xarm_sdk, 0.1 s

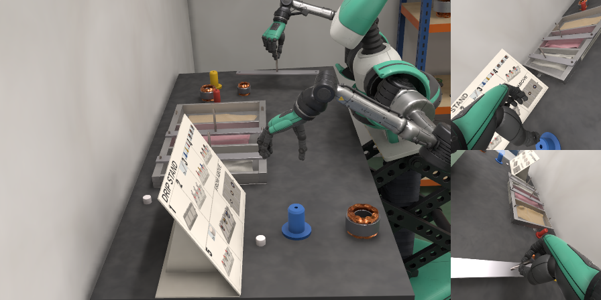R 349 -511 142, 0 0 -100, 61 79 0, 0, tips 16 38 124, 16 56 125, 7 45 63, -10 43 56, -22 42 51. L 419 431 198, 0 0 -100, -90 44 -1, 71, tips 15 -4 125, 21 -90 126, 4 -90 126, -13 -90 122, -27 -92 108. Base. Camera 539 1632 845, 2 -89 -46, -100 1 -7
right.set_servo_cartesian([349.0, -511.0, 141.9, 179.9, 0.3, 142.1])
right.set_gripper_position(0)
right.move_thumb(16.2, 38.1, 123.5)
right.move_index(16.1, 56.3, 124.6)
right.move_middle(6.6, 45.1, 62.8)
right.move_ring(-10.1, 43.3, 55.9)
right.move_little(-22.0, 42.0, 51.0)
left.set_servo_cartesian([418.9, 431.3, 197.8, -179.7, -0.1, -116.0])
left.set_gripper_position(626)
left.move_thumb(14.9, -3.9, 124.7)
left.move_index(21.5, -89.5, 126.0)
left.move_middle(3.8, -89.7, 125.8)
left.move_ring(-12.9, -90.1, 121.7)
left.move_little(-27.3, -91.9, 108.3)
base.move(0.0, 0.0, 0.0)

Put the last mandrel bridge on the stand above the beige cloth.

right.set_servo_cartesian([350.9, -496.8, 144.5, 180.0, 0.3, 142.6])
right.move_thumb(17.0, 47.3, 120.3)
right.move_index(17.9, 47.7, 121.1)
right.move_middle(6.6, 45.1, 62.7)
right.move_ring(-10.2, 43.5, 55.6)
right.move_little(-21.7, 42.0, 51.2)
left.set_servo_cartesian([418.8, 431.6, 197.8, -179.7, -0.1, -116.0])
left.set_gripper_position(624)
left.move_thumb(15.0, -3.9, 124.7)
left.move_index(21.5, -89.7, 126.0)
left.move_middle(3.8, -89.9, 125.8)
left.move_ring(-12.8, -90.3, 121.7)
left.move_little(-27.5, -91.4, 108.7)
